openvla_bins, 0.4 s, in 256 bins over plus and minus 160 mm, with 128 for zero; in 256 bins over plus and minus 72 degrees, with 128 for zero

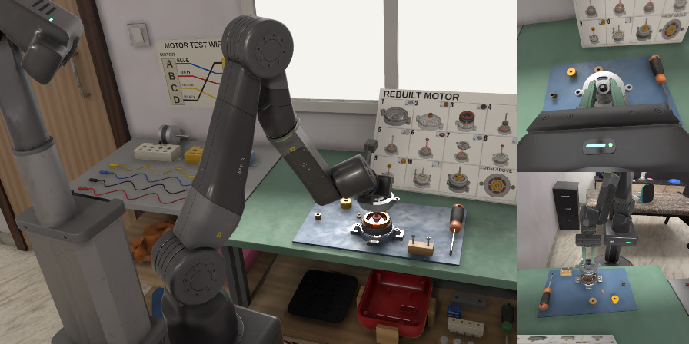R 295 47 1306, 40 17 90, 90 9 -42, 25. Base. Camera 813, -13 -88 -45

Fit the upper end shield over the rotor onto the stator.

133 159 145 128 128 128 0 128 128 128
